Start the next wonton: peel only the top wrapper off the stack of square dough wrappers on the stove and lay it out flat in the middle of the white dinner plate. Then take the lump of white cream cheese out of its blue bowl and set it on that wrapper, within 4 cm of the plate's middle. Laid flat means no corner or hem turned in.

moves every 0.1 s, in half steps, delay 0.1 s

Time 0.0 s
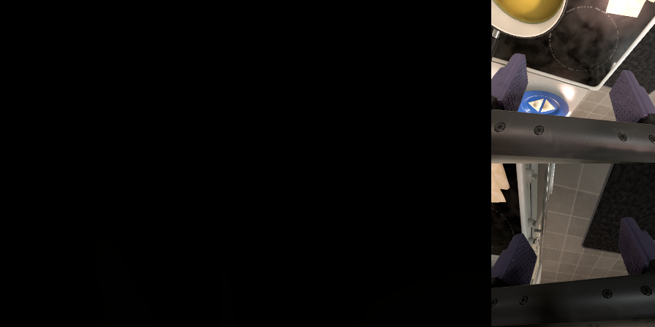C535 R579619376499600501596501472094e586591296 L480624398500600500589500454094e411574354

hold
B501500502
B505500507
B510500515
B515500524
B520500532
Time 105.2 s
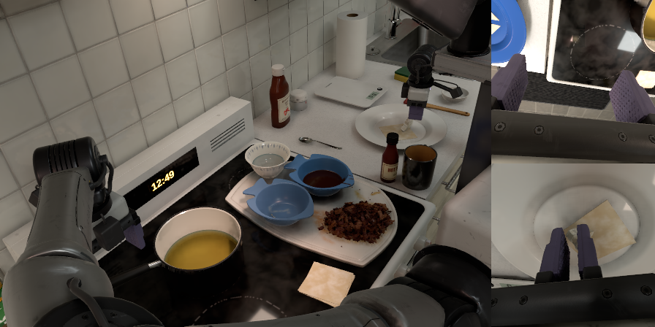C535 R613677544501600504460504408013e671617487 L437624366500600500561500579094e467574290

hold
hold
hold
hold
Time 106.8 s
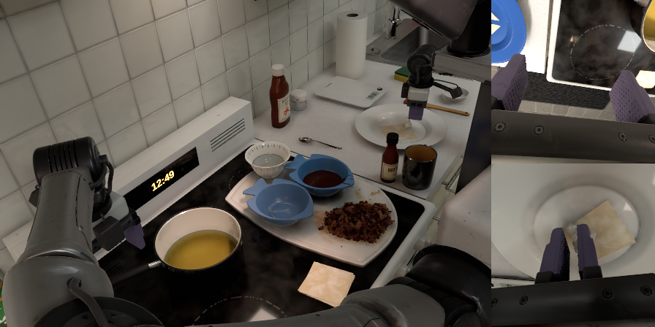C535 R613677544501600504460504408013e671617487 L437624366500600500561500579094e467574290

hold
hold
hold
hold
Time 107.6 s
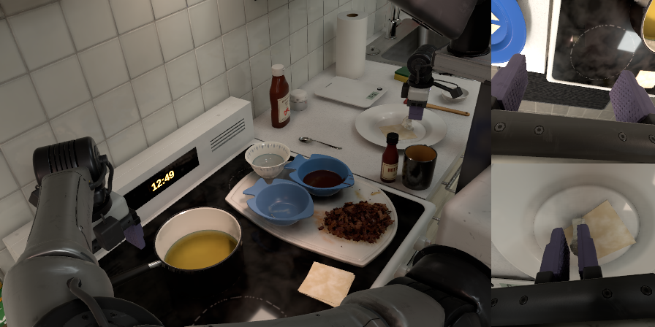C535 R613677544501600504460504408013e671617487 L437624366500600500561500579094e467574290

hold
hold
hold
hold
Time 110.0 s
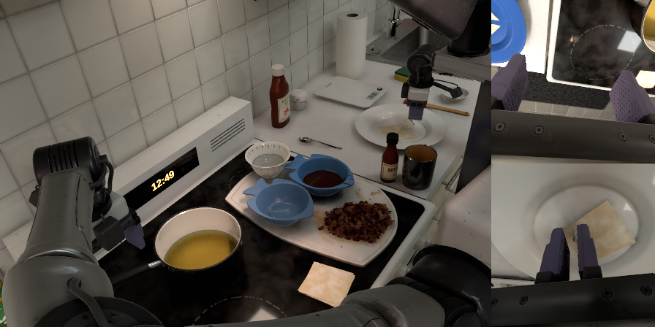C535 R613677544501600504460504408013e671617487 L437624366500600500561500579094e467574290

hold
hold
hold
hold
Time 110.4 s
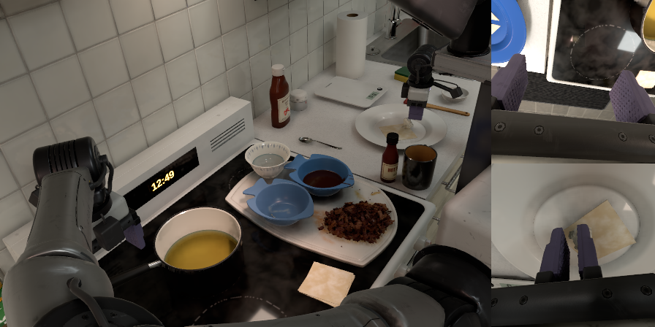C535 R613677544501600504460504408013e671617487 L437624366500600500561500579094e467574290

hold
hold
hold
hold
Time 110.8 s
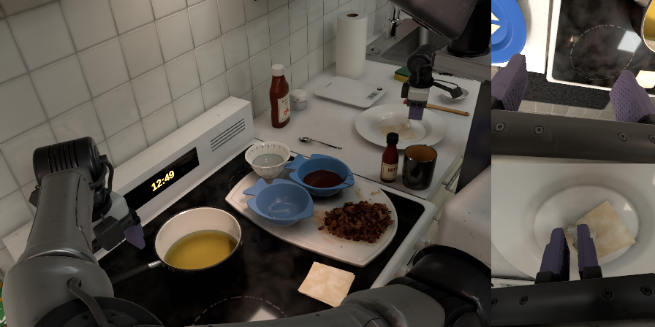C535 R613677544501600504460504408013e671617487 L437624366500600500561500579094e467574290

hold
hold
hold
hold
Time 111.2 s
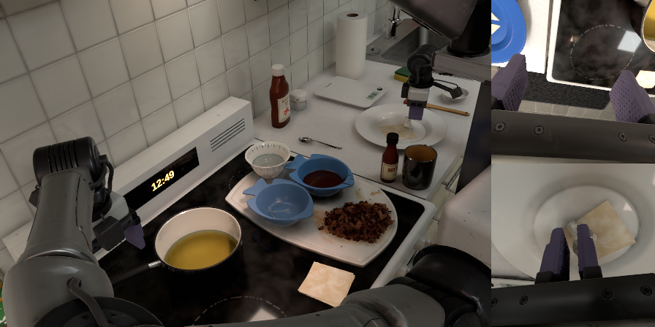C535 R613677544501600504460504408013e671617487 L437624366500600500561500579094e467574290

hold
hold
hold
hold
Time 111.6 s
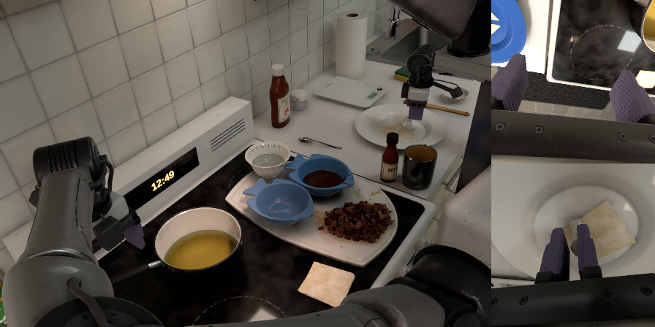C535 R613677544501600504460504408013e671617487 L437624366500600500561500579094e467574290

hold
hold
hold
hold
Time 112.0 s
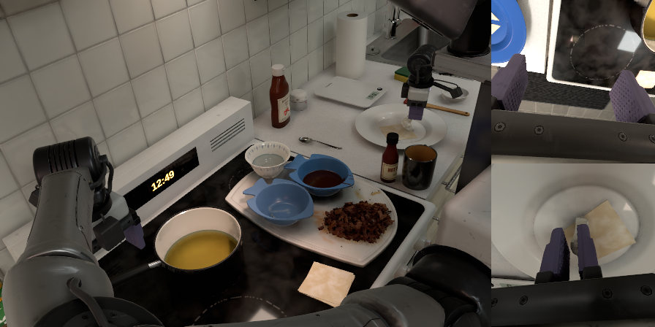C535 R613677544501600504460504408013e671617487 L437624366500600500561500579094e467574290

hold
hold
hold
hold
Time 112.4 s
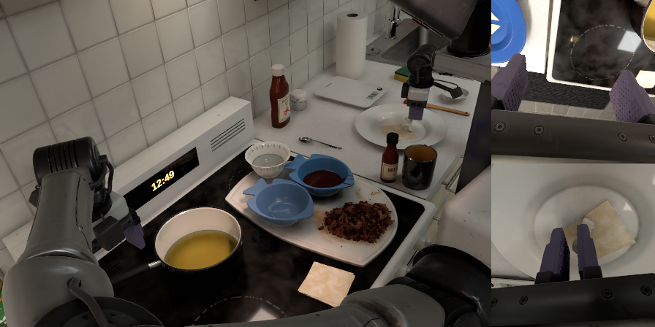C535 R613677544501600504460504408013e671617487 L437624366500600500561500579094e467574290

hold
hold
hold
hold
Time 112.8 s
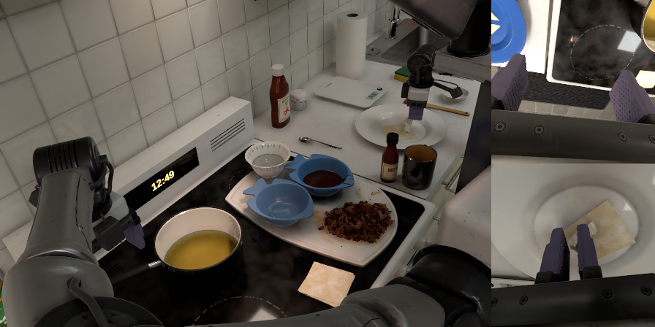C535 R613677544501600504460504408013e671617487 L437624366500600500561500579094e467574290

hold
hold
hold
hold
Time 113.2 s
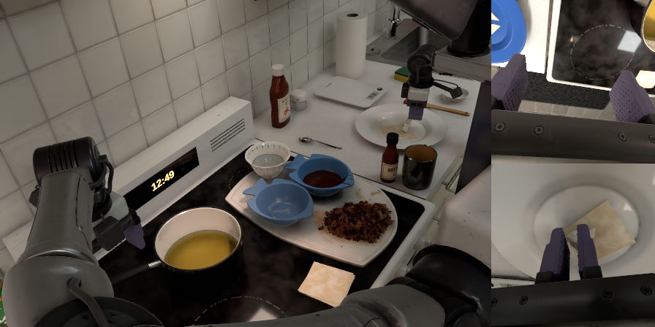C535 R613677544501600504460504408013e671617487 L437624366500600500561500579094e467574290

hold
hold
hold
hold
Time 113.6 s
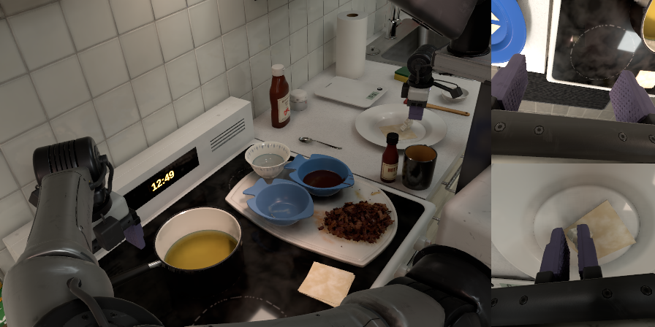C535 R613677544501600504460504408013e671617487 L437624366500600500561500579094e467574290

hold
hold
hold
hold
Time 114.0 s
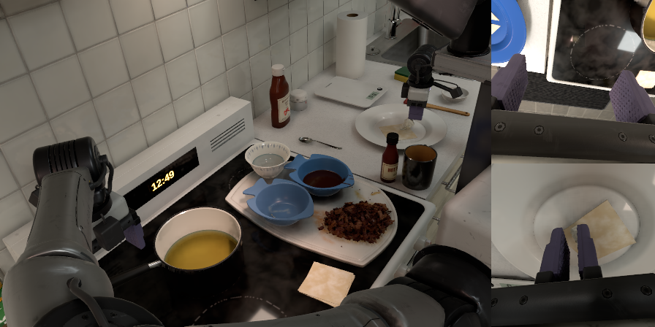C535 R613677544501600504460504408013e671617487 L437624366500600500561500579094e467574290

hold
hold
hold
hold
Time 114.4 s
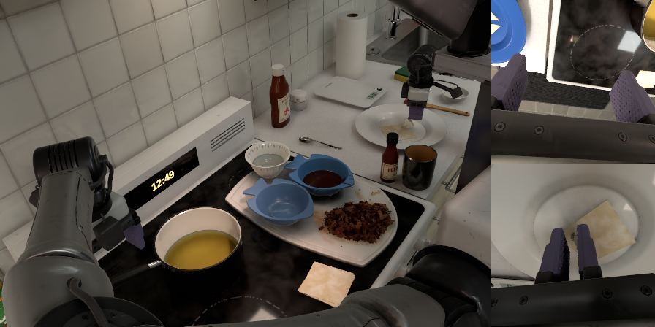C535 R613677544501600504460504408013e671617487 L437624366500600500561500579094e467574290

hold
hold
hold
hold
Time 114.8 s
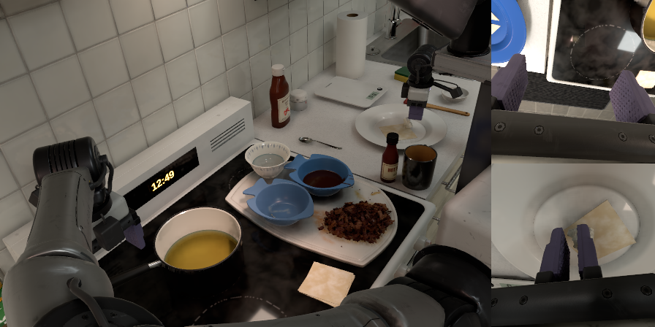C535 R613677544501600504460504408013e671617487 L437624366500600500561500579094e467574290

hold
hold
hold
hold
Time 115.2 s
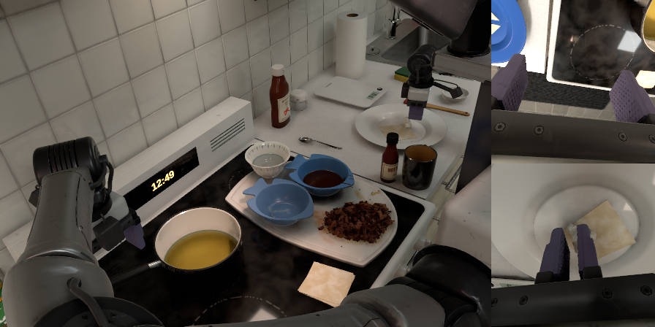C535 R613677544501600504460504408013e671617487 L437624366500600500561500579094e467574290

hold
hold
hold
hold
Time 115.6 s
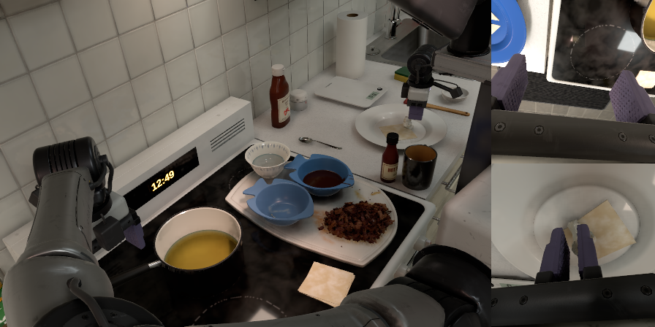C535 R613677544501600504460504408013e671617487 L437624366500600500561500579094e467574290

hold
hold
hold
hold
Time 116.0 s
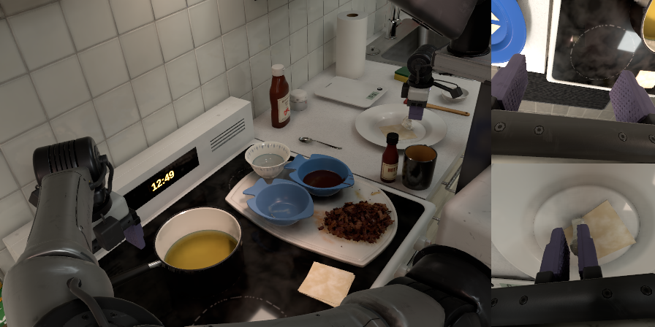C535 R613677544501600504460504408013e671617487 L437624366500600500561500579094e467574290

hold
hold
hold
hold
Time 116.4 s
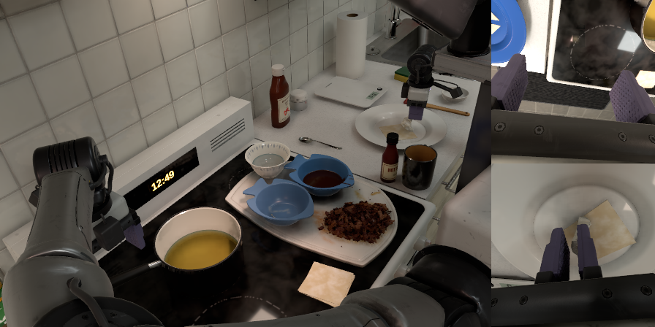C535 R613677544501600504460504408013e671617487 L437624366500600500561500579094e467574290

hold
hold
hold
hold
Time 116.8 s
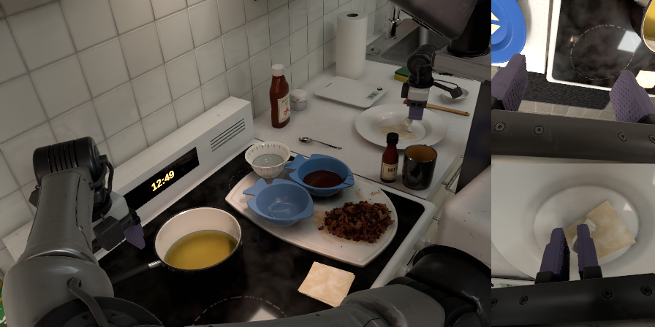C535 R613677544501600504460504408013e671617487 L437624366500600500561500579094e467574290

hold
hold
hold
hold
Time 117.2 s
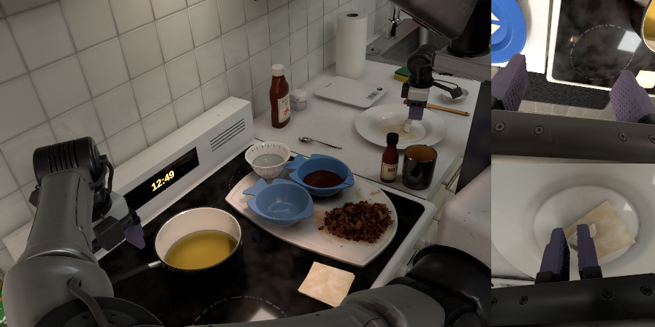C535 R613677544501600504460504408013e671617487 L437624366500600500561500579094e467574290

hold
hold
hold
hold
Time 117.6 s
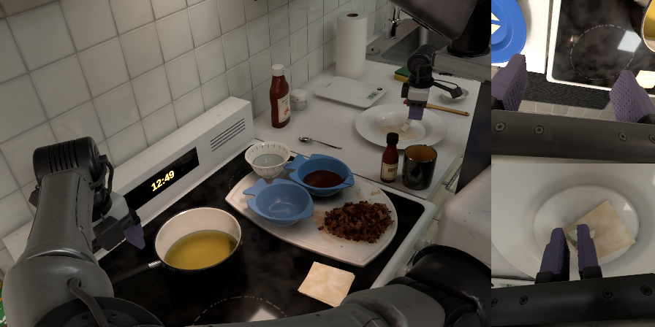C535 R613677544501600504460504408013e671617487 L437624366500600500561500579094e467574290

hold
hold
hold
hold
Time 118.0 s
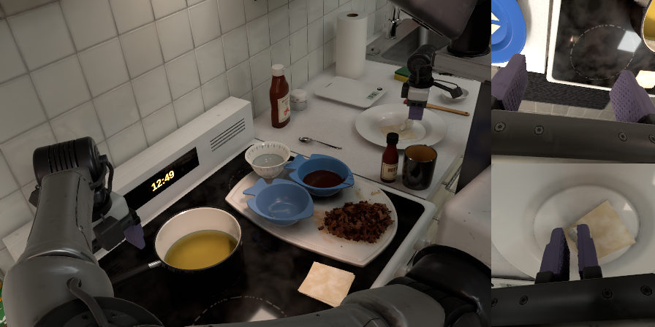C535 R613677544501600504460504408013e671617487 L437624366500600500561500579094e467574290

hold
hold
hold
hold
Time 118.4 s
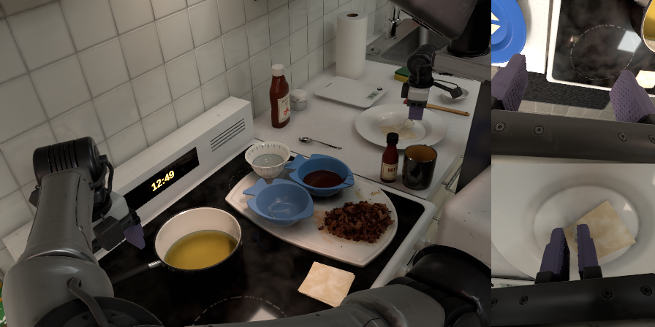C535 R613677544501600504460504408013e671617487 L437624366500600500561500579094e467574290

hold
hold
hold
hold
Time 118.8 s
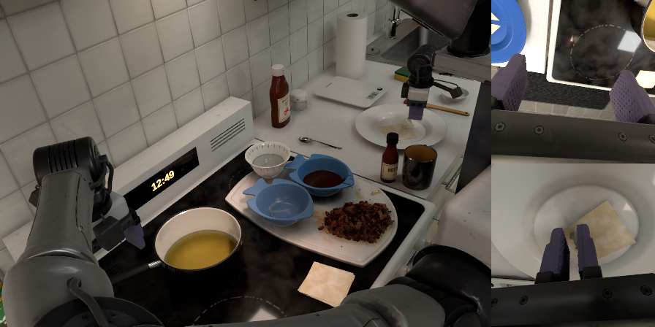C535 R613677544501600504460504408013e671617487 L437624366500600500561500579094e467574290

hold
hold
hold
hold
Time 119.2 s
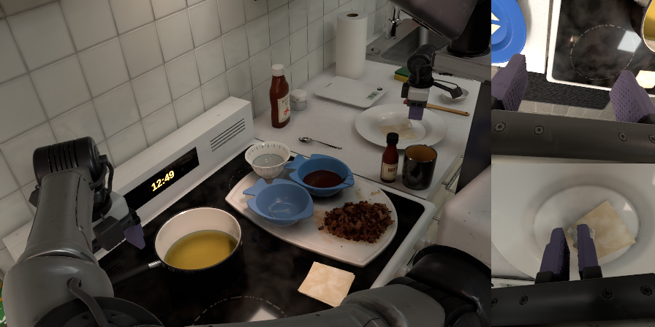C535 R613677544501600504460504408013e671617487 L437624366500600500561500579094e467574290

hold
hold
hold
hold
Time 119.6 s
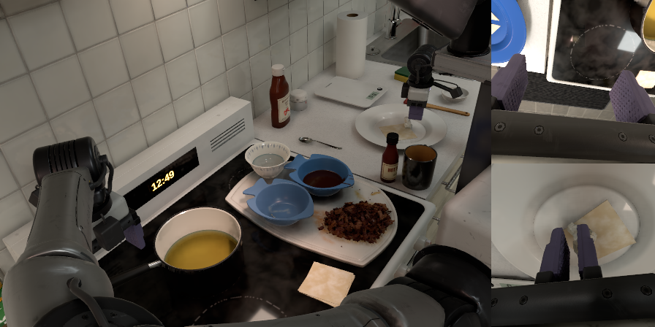C535 R613677544501600504460504408013e671617487 L437624366500600500561500579094e467574290

hold
hold
hold
hold
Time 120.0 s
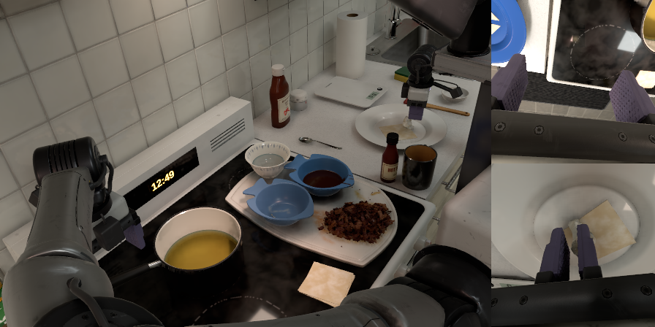C535 R613677544501600504460504408013e671617487 L437624366500600500561500579094e467574290

hold
hold
hold
hold
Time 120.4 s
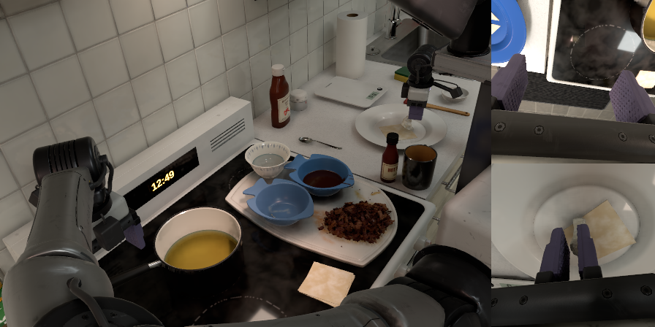C535 R613677544501600504460504408013e671617487 L437624366500600500561500579094e467574290

hold
hold
hold
hold
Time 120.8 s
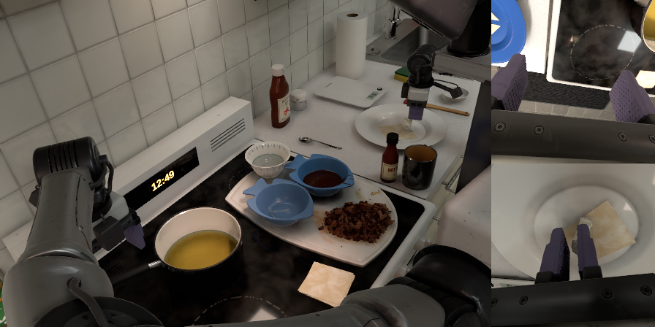C535 R613677544501600504460504408013e671617487 L437624366500600500561500579094e467574290

hold
hold
hold
hold
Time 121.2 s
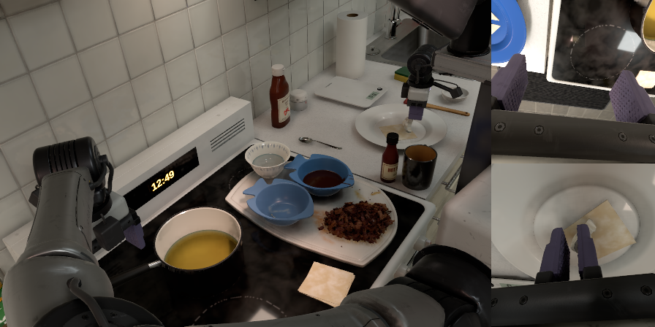C535 R613677544501600504460504408013e671617487 L437624366500600500561500579094e467574290

hold
hold
hold
hold
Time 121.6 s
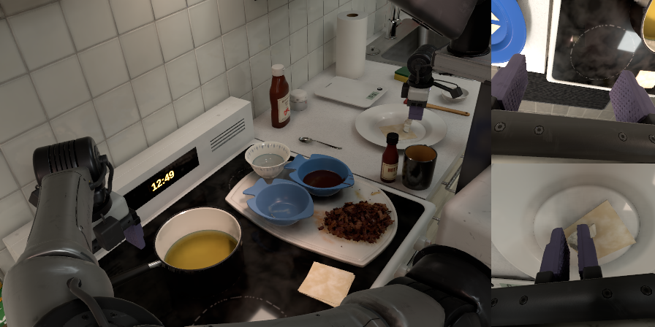C535 R613677544501600504460504408013e671617487 L437624366500600500561500579094e467574290

hold
hold
hold
hold
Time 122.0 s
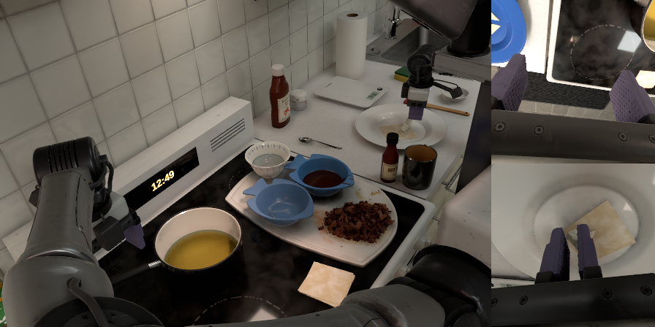C535 R613677544501600504460504408013e671617487 L437624366500600500561500579094e467574290

hold
hold
hold
hold
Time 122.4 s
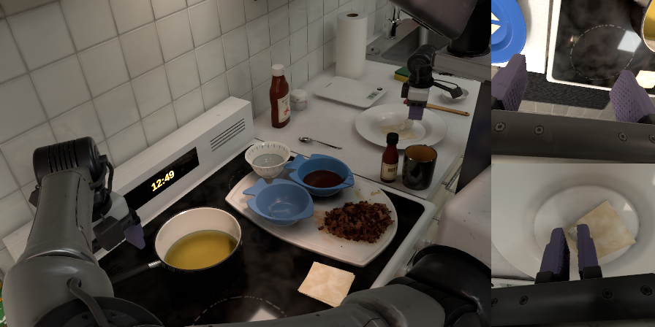C535 R613677544501600504460504408013e671617487 L437624366500600500561500579094e467574290

hold
hold
hold
hold
